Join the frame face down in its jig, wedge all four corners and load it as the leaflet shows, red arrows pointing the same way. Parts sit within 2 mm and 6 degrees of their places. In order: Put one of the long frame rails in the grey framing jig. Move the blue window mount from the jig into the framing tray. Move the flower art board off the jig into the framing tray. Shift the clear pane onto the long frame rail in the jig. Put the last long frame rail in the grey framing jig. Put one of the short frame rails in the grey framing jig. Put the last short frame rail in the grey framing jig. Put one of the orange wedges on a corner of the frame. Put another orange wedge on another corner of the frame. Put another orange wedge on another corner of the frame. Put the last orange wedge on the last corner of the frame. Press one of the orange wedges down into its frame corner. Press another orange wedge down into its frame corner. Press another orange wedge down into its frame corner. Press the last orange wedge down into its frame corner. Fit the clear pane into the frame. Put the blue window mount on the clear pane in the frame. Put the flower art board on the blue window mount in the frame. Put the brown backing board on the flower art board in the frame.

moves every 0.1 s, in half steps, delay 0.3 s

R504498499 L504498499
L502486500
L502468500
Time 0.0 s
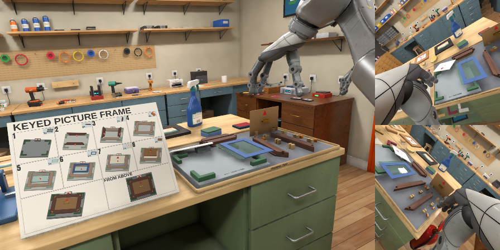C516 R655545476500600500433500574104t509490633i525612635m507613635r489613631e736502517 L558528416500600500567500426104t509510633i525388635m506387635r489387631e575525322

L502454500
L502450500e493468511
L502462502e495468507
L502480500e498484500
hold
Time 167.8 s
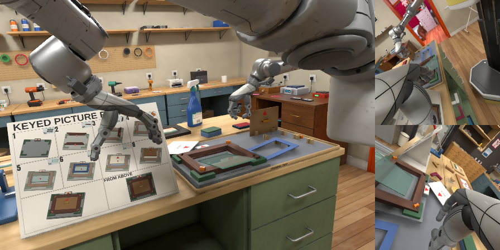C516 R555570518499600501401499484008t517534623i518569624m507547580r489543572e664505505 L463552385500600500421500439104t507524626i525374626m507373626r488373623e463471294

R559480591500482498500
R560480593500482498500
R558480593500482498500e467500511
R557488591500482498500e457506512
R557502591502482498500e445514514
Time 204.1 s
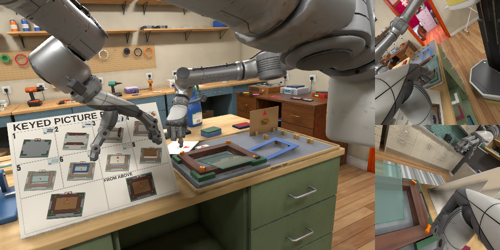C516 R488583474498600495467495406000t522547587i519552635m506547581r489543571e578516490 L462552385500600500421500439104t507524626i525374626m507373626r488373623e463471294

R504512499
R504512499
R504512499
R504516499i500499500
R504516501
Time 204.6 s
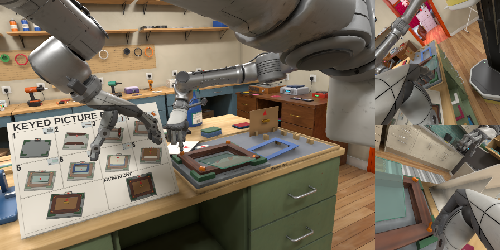C516 R488586474498600495467495406000t522547587i519551634m506547581r489543571e578518489 L462552385500600500421500439104t507524626i525374626m507373626r488373623e463471294

R504520501i500502501
R504520501
R504522501i499503501
R504522501i499503501
R506522501i499504501e491506491
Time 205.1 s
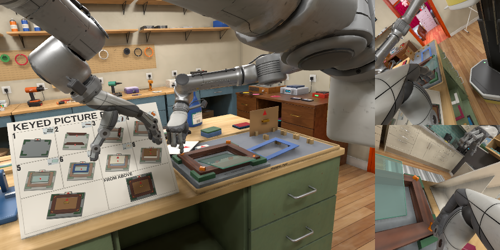C516 R487589474498600495467494406000t522547587i519550634m506547581r489543571e577520487 L462552384500600500421500439104t507524626i525374626m507373626r489373623e463471294

R507524503i499505502
hold
Rt500501500i499505502
Ri499508503
hold
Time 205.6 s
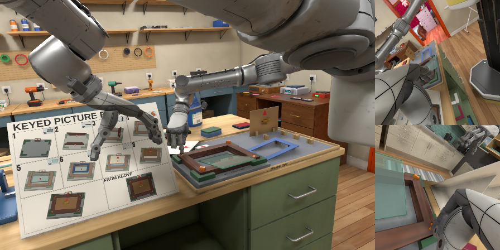C516 R487589474498600495467494406000t522547587i519548633m506547581r489543571e576520487 L463552384500600500421500439104t507524626i525374626m507373626r488373623e463471294

R507526505i498509503
R507528505
R507530503
R507532503i498510503
hold
R507532505i498512504
Ri498513504
Ri498514504
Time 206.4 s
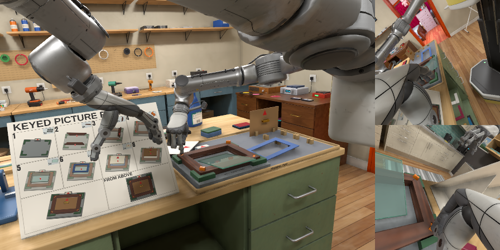C516 R487589474498600495467494406000t522548587i519548633m506547581r489543571e576520487 L463552384500600500421500439104t507524626i525374626m507373626r488373623e463471294

R507530503i498512504
R505518503i498513504
R504504501
R502488500
R501476496i498512503
R501476494i499505501
Ri501494499
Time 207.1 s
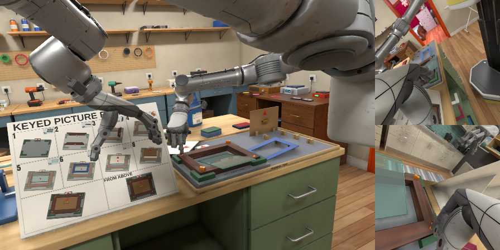C516 R487589475499600495466495406000t523548587i518556636m506547581r489543571e577519488 L462552385500600500421500439104t507524626i525374626m507373626r488373623e463471294

Ri501493498
Ri501494498
R504496501
R506478501498502500500
R512460502500506500500i500499500
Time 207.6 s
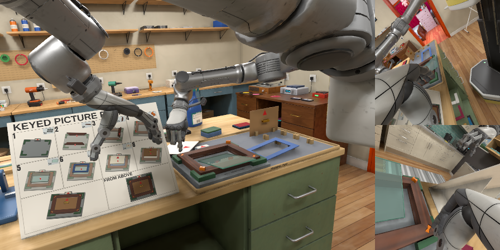C516 R487586474498600495467495406000t523548587i518553635m506547581r489543571e577518488 L463552385500600500421500439104t507524626i525374626m507373626r488373623e463471294

R528466510500520502500i500500501e546478538
R545484516500532500500
R553496521498536500500
R553500521498538500500
R551502521500538500500
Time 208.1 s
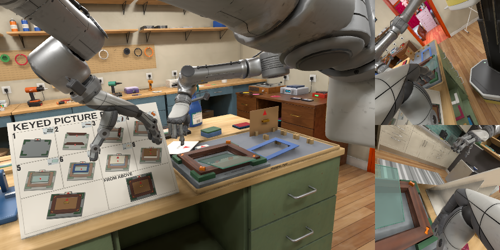C516 R492580476498600496455495411000t523548587i519551634m506547581r489543571e587514496 L462552384500600500421500439104t507524626i525374626m507373626r489373623e463471294

R551502519500538500500
R549500519500536500500
R551500519500536500500
R551502521500538500500e567480519
R551502521500538502500e563482515
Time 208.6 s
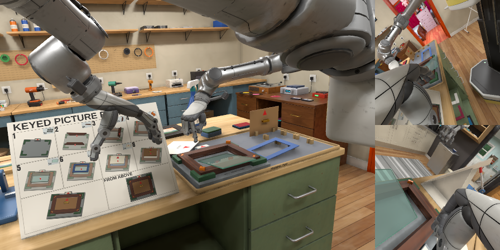C516 R504580481496600497427495431000t523548587i519551634m506547581r489543571e608511506 L462552385500600500421500439104t507524626i525374626m507373626r488373623e463471294

R551502519498538500500e562488511
R553502519498538500500
R551502519500538500500
R551502519500536500500
R549502519500538500500
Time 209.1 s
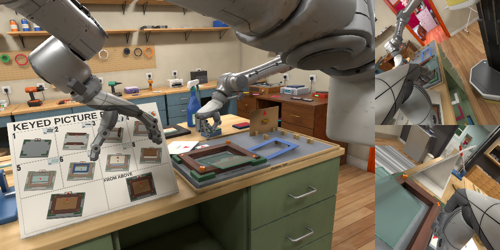C516 R517581487495600498409495460000t523548587i519551634m506547581r489543571e626507510 L462552385500600500421500439104t507524626i525374626m507373626r488373623e463471294

R549502519500538500500
R549502519500538500500
R549502519500538500500
R551502519500538500500
R547500518500534500500
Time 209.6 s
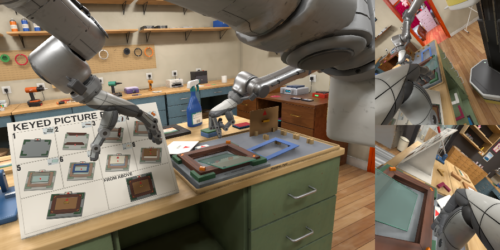C516 R530581492495600499400495493000t523548587i519551634m506547581r489543571e643514508 L462552385500600500421500439104t507524626i525374626m507373626r489373623e463471294

R530500512500522500500
hold
hold
hold
hold
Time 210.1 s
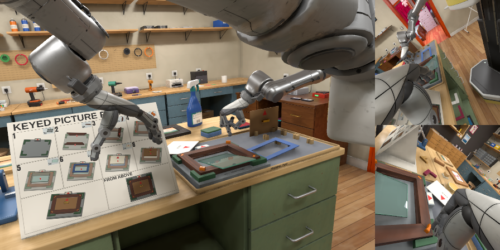C516 R538581496495600500402495517000t523548587i519551634m506547581r489543571e653519506 L463552385500600500421500439104t507524626i525374626m507373626r489373623e463471294

R502506500
R500512500
R498516502
R496516503
R498514500
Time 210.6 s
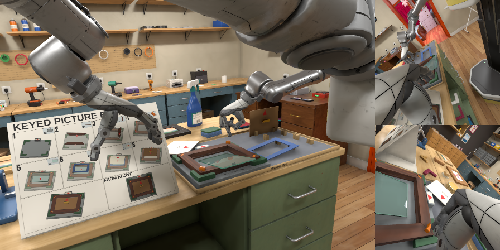C516 R538583496495600500401495516000t523548587i519551634m506547581r489543571e652520506 L463552385500600500421500439104t507524626i525374626m507373626r488373623e463471294

R500512498
R502512500
R504516499
R504518499
R506522501
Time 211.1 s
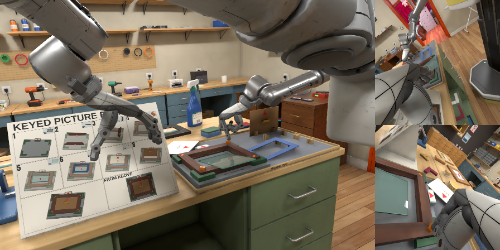C516 R537586496495600500401495516000t523548587i519550634m506547581r489543571e651523505 L463552385500600500421500439104t507524626i525374626m507373626r489373623e463471294

R506526501i499503501
R506526499
R506526499i499504501
R506524499
hold
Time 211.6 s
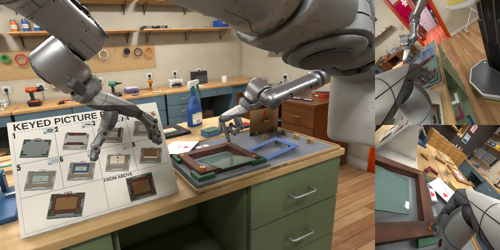C516 R537589496494600501401494516000t522548587i519550634m506547581r489543571e651525505 L462552385500600500421500439104t507524626i525374626m507373626r489373623e463471294

R506522499500500498500
hold
Ri498508503
R508522499i498509503
R508520499
R506512499i499507502
R504500499i498508502
R502488500500500500500e497486505
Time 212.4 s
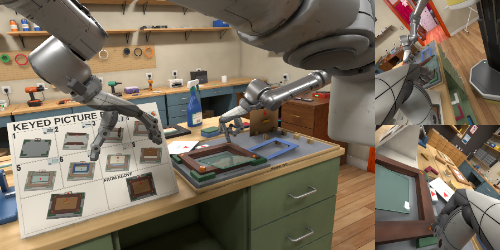C516 R537589497494600501401494516000t522547587i519549634m506547581r489543571e651525504 L463552384500600500421500439104t507524626i525374626m507373626r489373623e463471294

R500478500i498509503
R502478500i499503501
Ri500498500
hold
Ri501493498
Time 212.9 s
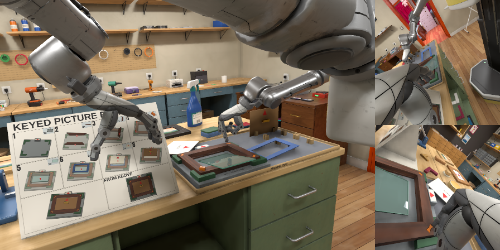C516 R537586497494600501401494516000t523548587i517559637m506547581r489543571e651522505 L462552385500600500421500439104t507524626i525374626m507373626r489373623e463471294

hold
hold
R499476494
R496456484
R479464454
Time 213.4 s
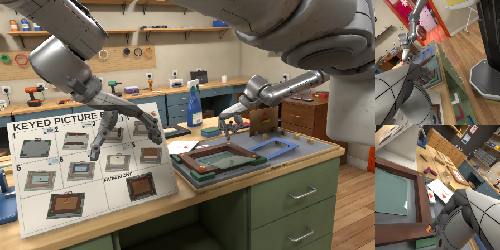C516 R537586497494600501401494516000t523548587i519551634m506547581r489543571e651522505 L462552385500600500421500439104t507524626i525374626m507373626r488373623e463471294

R465488422
R454500402
R451502398e422546491
R451502398e417544488
R451502398500500500500e410544480
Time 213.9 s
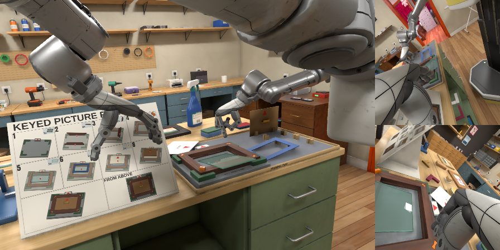C516 R530580483494600501401494516000t523548587i519551634m506547581r489543571e643526505 L463552385500600500421500439104t507524626i525374626m507373626r489373623e463471294

R453502398e408544475
R453502400e407540469
R454502402500500500500e408536465
R456502407
R462502419
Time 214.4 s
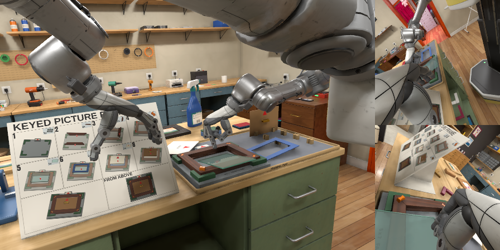C516 R517581456495600501402494516000t523548587i519551634m506547581r489543571e620537500 L462552385500600500421500439104t507524626i525374626m507373626r488373623e463471294

R473502435
R487500464500500500500
R496498488
hold
hold
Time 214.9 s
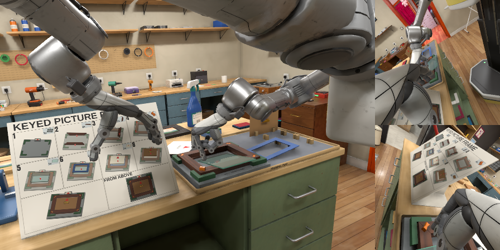C516 R507582437495600501401495516000t523548587i519551634m506547581r489543571e602544491 L462552385500600500421500439104t507524626i525374626m507373626r489373623e463471294

R504498499
hold
R502502500
R500508500
R500514500
R500516500
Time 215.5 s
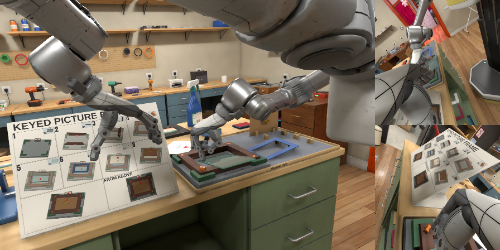C516 R507582437495600501401495516000t523548587i519551634m506547581r489543571e602544491 L462552385500600500421500439104t507524626i525374626m507373626r489373623e463471294

R500514500
R502514498
R502512498
R502512500
R504514501i500501500
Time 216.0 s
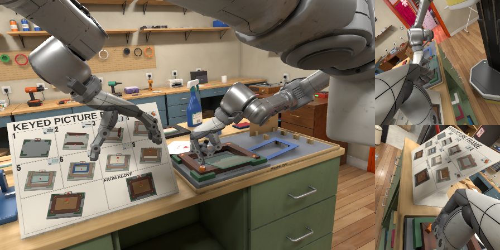C516 R507585438495600501401495516000t523548587i519551634m506547581r489543571e603546490 L462552385500600500421500439104t507524626i525374626m507373626r489373623e463471294

R504516499e502502500
R504516499i500502501
R502516500
R504516499i499503501
R504520499
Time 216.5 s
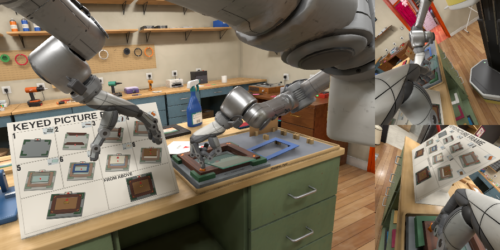C516 R507588438495600501402495516000t522547587i519550634m506547581r489543571e603547489 L462552385500600500421500439104t507524626i525374626m507373626r489373623e463471294

R504522499
Ri499505502
hold
R506522499i499507502
hold
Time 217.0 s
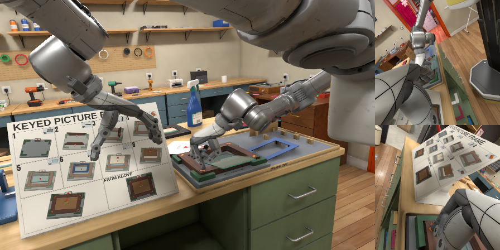C516 R506589438494600501402494516000t522547587i519548633m506547581r489543571e604547489 L463552384500600500421500439104t507524626i525374626m507373626r489373623e463471294

R508516499i498509503
R506504499500500498500i498509503
R504492499
R500480500500500500500
R500476500500500502500
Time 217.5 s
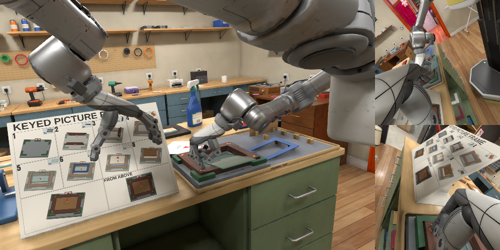C516 R506589438494600501402494516000t523548587i519549634m506547581r489543571e604547489 L463552385500600500421500439104t507524626i525374626m507373626r489373623e463471294

R502484500i501497499
Ri501496499
Ri501495499
hold
R502488502
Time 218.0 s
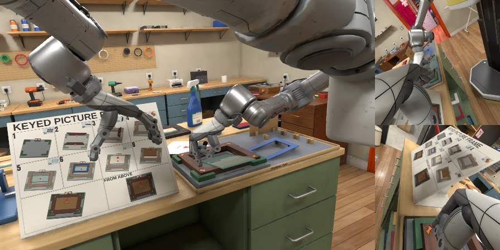C516 R506586438494600500402494516000t523548587i518555635m506547581r489543571e603546490 L462552385500600500421500439104t507524626i525374626m507373626r489373623e463471294

R505466503500498500500
R514464512496490499500
R526482529491478495500e534454542
R527496531491476495500
R517498520
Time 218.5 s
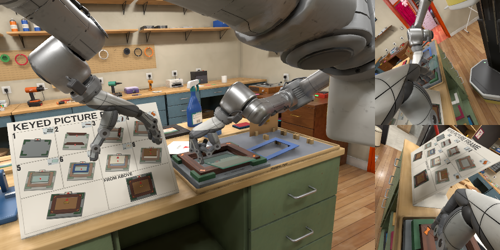C516 R506582438494600500401494515000t523548587i519551634m506547581r489543571e604543492 L462552385500600500421500439104t507524626i525374626m507373626r488373623e463471294

hold
hold
hold
hold
Ri499502501
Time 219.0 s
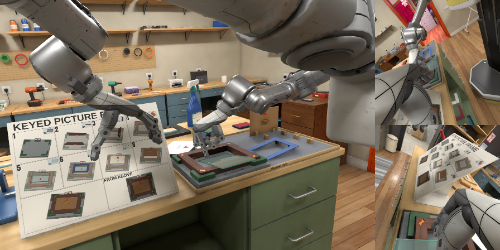C516 R510581443497600495400497503000t523548587i519551634m506547581r489543571e609537497 L462552385500600500421500439104t507524626i525374626m507373626r488373623e463471294

Rt499501508i498516504m500502505r500500501
Rt495488533i498545503m499513523r500501513
Rt489460545i502570491m498548540r498525542
Rt486428528i505568478m498576530r496574545
Rt488427498i504547474m501579506r499589524
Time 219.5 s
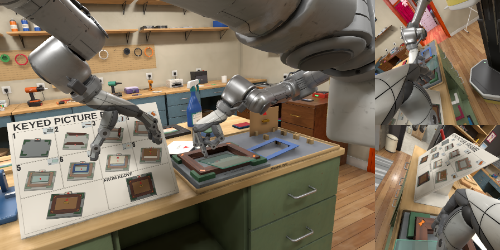C516 R510581443497600495400497503000t522548592i517561637m506548584r489543572e609537497 L462552385500600500421500439104t507524626i525374626m507373626r488373623e463471294

R502498500t494454485i506522483m502550491r502572494
Rt498479486i504509492
Rm501506497r502513492
hold
Rt500497496m500501499
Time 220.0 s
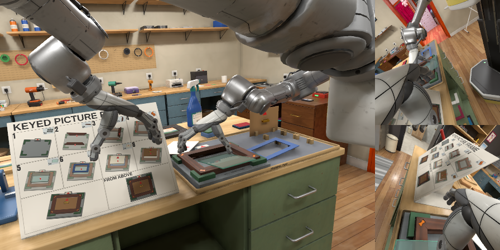C516 R510581443497600495400497503104t507471625i523640614m506639614r488636613e609537497 L462552385500600500421500439104t507524626i525374626m507373626r489373623e463471294

Rt500499498
Ri500499500m500500501r500499501
R512502510496492499500t500502501i500496504m500496504r500495504
R524508525492480497500t501506503i500492507m500492507r500492507
R532510540489470495500t501507507i500490510m500490509r500490509
R537512545487466494500t501510509i500489510m500489510r500489509
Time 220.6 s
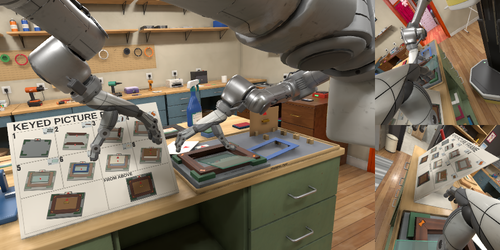C516 R511581443498600494400498501104t506462615i525641613m506642614r489642610e610537498 L462552385500600500421500439104t507524626i525374626m507373626r489373623e463471294

R537512545487466494500t500504505i500495504m500495504r500495504
R537512545487466494500t500504503i500495503m500495503r499496504
R535510546487468492500t500502501
R533508544487468492500t500503502m500498502r500498502
R525506531489476495500t499500500m500501500
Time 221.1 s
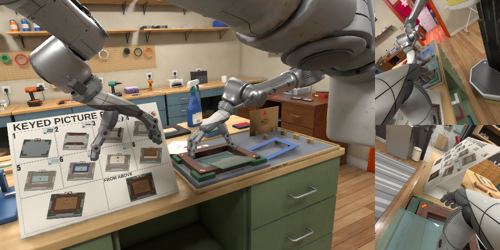C516 R519585454506599484404501472104t507472624i525629624m506629624r489630620e620523506 L462552385500600500421500439104t507524626i525374626m507373626r489373623e463471294

Rt499503502i500497502m500498501
R507498503t500500499i500501499m501500500
Rt499501500i501500500m500499501
Rt500502499i500497503m500496503r500495503
Rt500501500i500499501m500499501r500499501
